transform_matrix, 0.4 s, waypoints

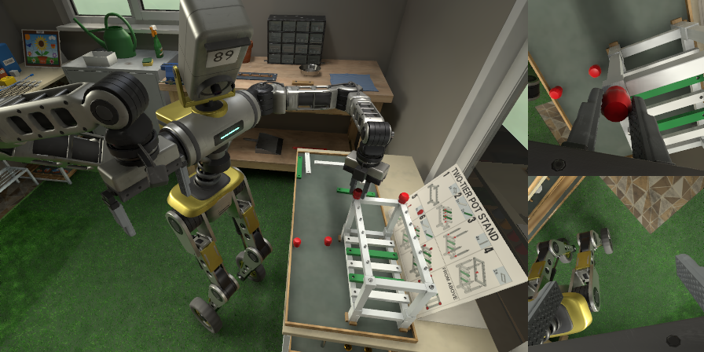R 247 -319 474, 0 0 -100, 0 -100 0, 110. L 457 186 253, 0 0 -100, 100 -3 0, 26. Base. Camera 612 -463 844, -48 59 -66, 78 62 -1
right matrix: 1.000 0.000 0.000 0.247 0.000 -1.000 0.000 -0.319 0.000 0.000 -1.000 0.474; gripper: 0.110
left matrix: 0.035 0.999 -0.002 0.457 0.999 -0.035 -0.001 0.186 -0.001 -0.002 -1.000 0.253; gripper: 0.026
base: 0.000 0.000 0.000

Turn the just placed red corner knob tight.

left matrix: 0.822 0.569 -0.004 0.457 0.569 -0.822 0.002 0.186 -0.002 -0.003 -1.000 0.253; gripper: 0.000
